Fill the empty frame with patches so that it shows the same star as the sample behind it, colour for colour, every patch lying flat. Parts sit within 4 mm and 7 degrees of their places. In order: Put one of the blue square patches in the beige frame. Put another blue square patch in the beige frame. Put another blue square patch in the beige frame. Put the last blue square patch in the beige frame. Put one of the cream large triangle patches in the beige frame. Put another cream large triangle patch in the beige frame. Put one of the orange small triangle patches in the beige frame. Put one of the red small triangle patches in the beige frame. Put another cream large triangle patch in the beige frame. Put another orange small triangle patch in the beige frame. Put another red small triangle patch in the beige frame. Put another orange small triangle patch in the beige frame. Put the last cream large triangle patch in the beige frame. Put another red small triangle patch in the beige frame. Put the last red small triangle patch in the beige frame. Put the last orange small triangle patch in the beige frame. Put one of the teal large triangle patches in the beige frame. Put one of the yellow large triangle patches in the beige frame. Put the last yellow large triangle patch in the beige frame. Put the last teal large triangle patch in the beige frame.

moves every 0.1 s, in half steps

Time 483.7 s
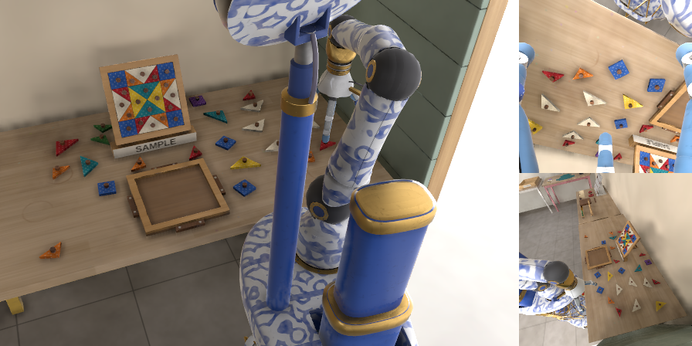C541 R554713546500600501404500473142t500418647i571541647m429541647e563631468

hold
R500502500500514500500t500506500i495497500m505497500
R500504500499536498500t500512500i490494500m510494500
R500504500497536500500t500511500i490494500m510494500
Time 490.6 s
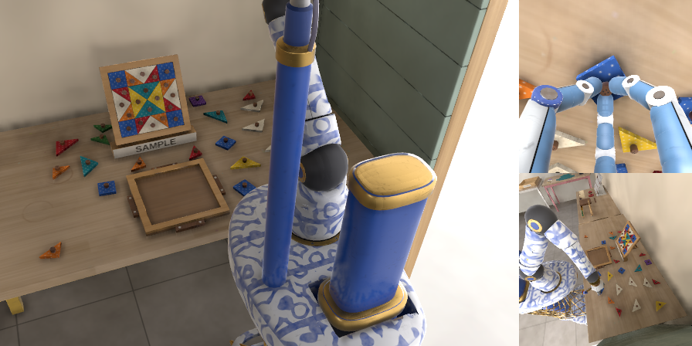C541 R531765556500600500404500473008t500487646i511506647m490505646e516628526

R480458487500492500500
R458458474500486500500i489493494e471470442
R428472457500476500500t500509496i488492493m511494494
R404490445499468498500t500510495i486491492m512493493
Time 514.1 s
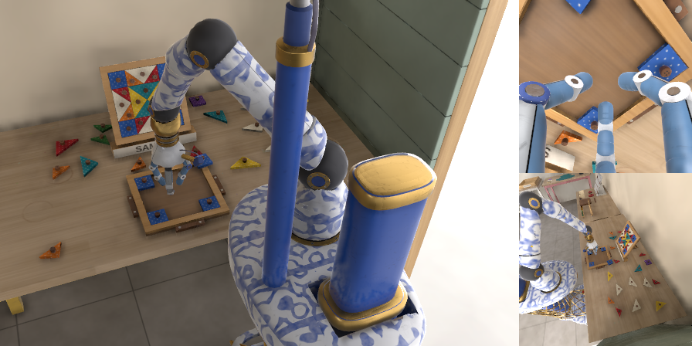C541 R448757529499600501418500442031t500476647i521512646m479512647e480630487

R463508410499480498500e487504452
R475516436497486500500e486510471
R485516466e490510487
hold
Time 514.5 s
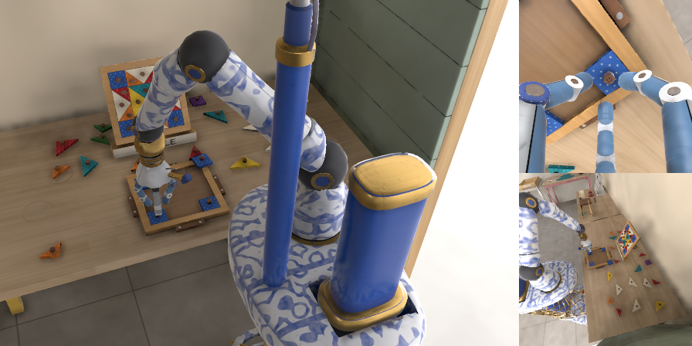C541 R441759512500600500426500433032t500476647i521512646m479512647e477632479

R499500498500498500500
hold
hold
R508492517
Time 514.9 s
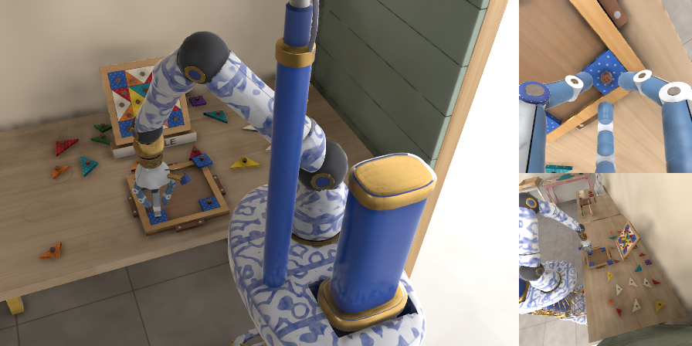C541 R440760511500600500427500432032t500476647i521512646m479512647e477632479

R518482537500498500500
R530482567498496501500
R542492593498492501500
R549498608500492500500
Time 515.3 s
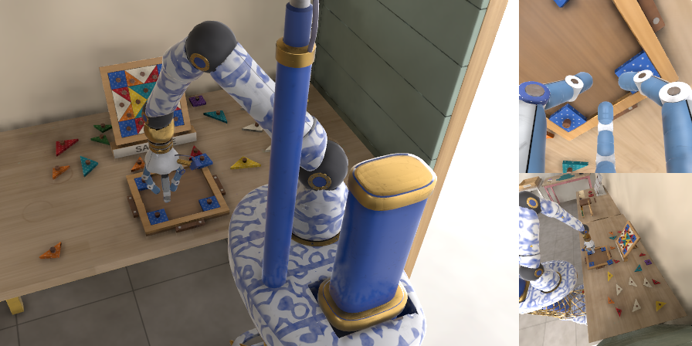C541 R445757521500600500428499430032t500476647i521512646m479512647e481630488

R551500612500492500500
R550500610500492500500
R551500612500492500500e515514564
R551500612501492502500e514518562
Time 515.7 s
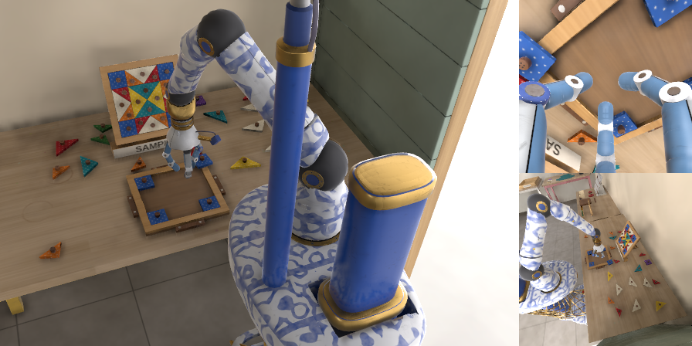C541 R458757548500600499434499425032t500476647i521512646m479512647e484632503

R549502608501492502500e519520566
R543508590503494500500
R530518563502496499500
R515514534
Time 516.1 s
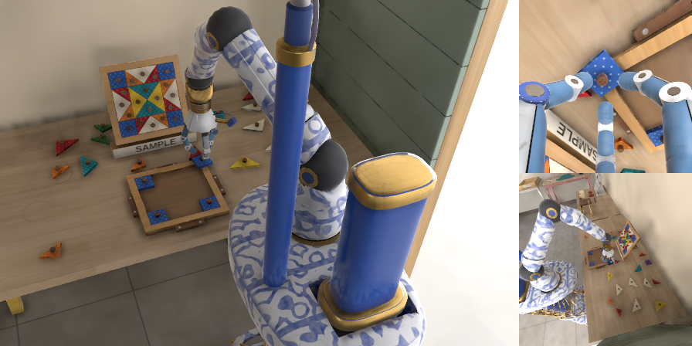C541 R467759567500600499437500422032t500476647i521512646m479512647e487637516

R507506512501500502500
R501500502501500502500
hold
R499500498
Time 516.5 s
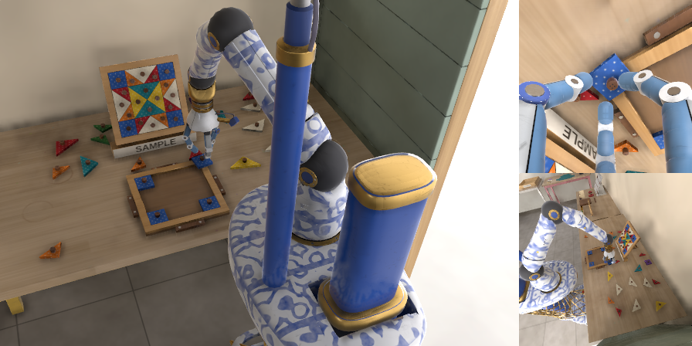C541 R468759569500600500438500422032t500476647i521512646m479512647e488638517

R499502496
R497502492
R496502491
R495506494
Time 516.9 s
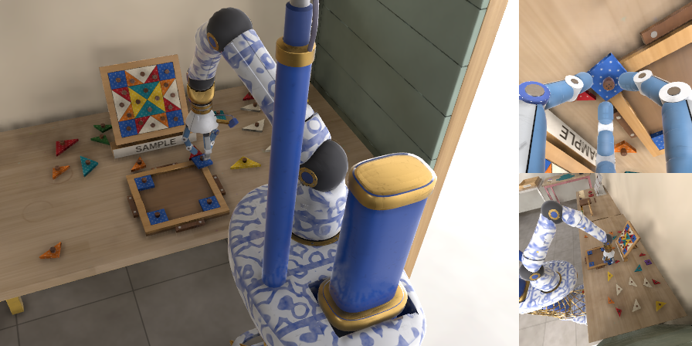C541 R468760568500600500438500422032t500476647i521512646m479512647e488638516

R498510497
R500510500
R500510500
R500510500
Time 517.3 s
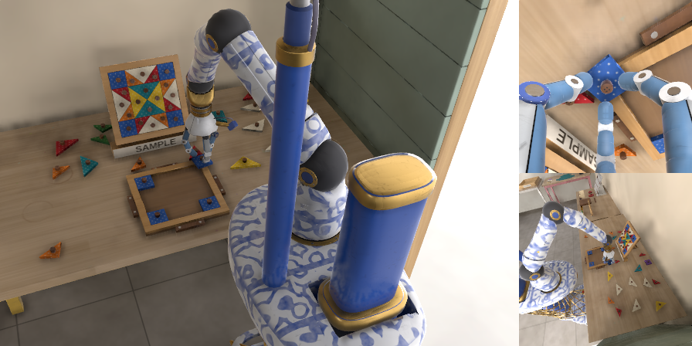C541 R467762568500600500438500422032t500476647i521512646m479512647e487639517

R500510500
R500508500
hold
hold
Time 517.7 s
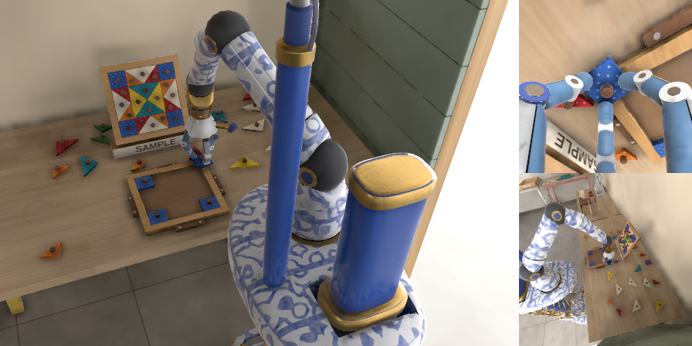C541 R467764568500600500438500422032t500476647i521512646m479512647e487640518

hold
Rt500506500i496498500m504497500
hold
Rt500506500i496498500m504497500
Rt500506500i496498500m505498500
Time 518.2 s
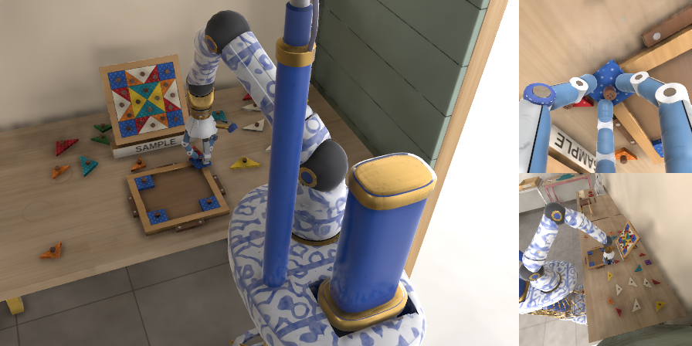C541 R467764568500600500438500422023t500482647i517510646m483510647e487640518

Rt500506500i496498500m505498500
Rt500506500i496498500m505498500
Rt500500499i496497500m505497500
Ri496497500m505497500
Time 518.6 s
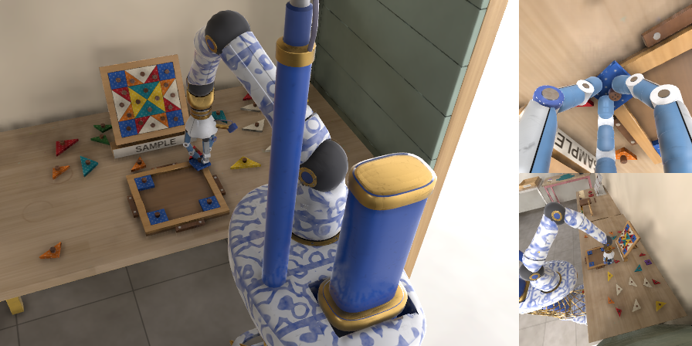C541 R467764568500600500438500422013t500487647i514508647m487508647e487640518

Rt500503499i498499499m503498499
Rt500509497i493496495m507496495
Rt500512495i488494492m512494492
Rt500510495i487493492m513494492
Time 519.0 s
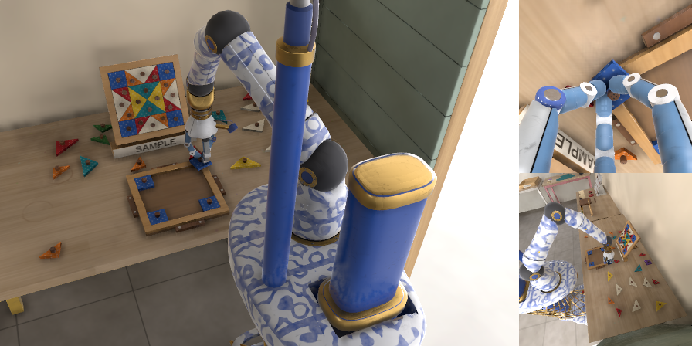C541 R467764568500600500438500422005t500494644i513505645m489504645e487640518

Rt500506497i487495494
Ri491497496
hold
Rt500498503i501502503m500500502
Ri500501503
Rt500500503i499500502m501499502
